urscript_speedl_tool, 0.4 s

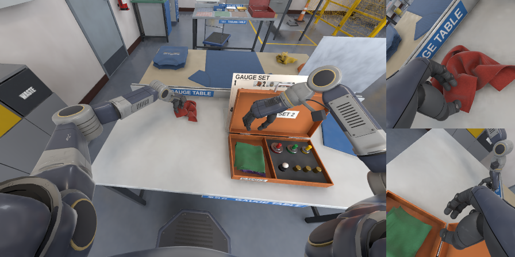R 243 417 330, 0 100 0, -99 0 13, 26, tips 15 26 124, 24 67 125, 6 67 125, -10 40 66, -21 39 60. L -85 561 582, 0 100 0, -42 0 -91, 25, tips 15 -27 124, 23 -67 125, 6 -67 126, -10 -40 66, -21 -39 60. Base. Head 5 52. Camera 605, 0 79 61, 100 0 0

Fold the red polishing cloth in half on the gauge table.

speedl(in_tool([0.000, 0.000, 0.000, 0.00, 0.00, 0.00]), a=5) # right
rq_move(185) # right
set_thumb([0.000, 0.000, 0.000]) # right
set_index([0.000, 0.000, 0.000]) # right
set_middle([0.000, 0.000, 0.000]) # right
set_ring([0.000, 0.000, 0.000]) # right
set_little([0.000, 0.000, 0.000]) # right
speedl(in_tool([-0.001, 0.000, 0.002, 0.00, 0.00, 0.00]), a=5) # left
rq_move(188) # left
set_thumb([0.000, 0.000, 0.000]) # left
set_index([0.000, 0.000, 0.000]) # left
set_middle([0.000, 0.000, 0.000]) # left
set_ring([0.000, 0.000, 0.000]) # left
set_little([0.000, 0.000, 0.000]) # left
set_base([0.000, 0.000, 0.000])
set_head([0.00, 0.00])
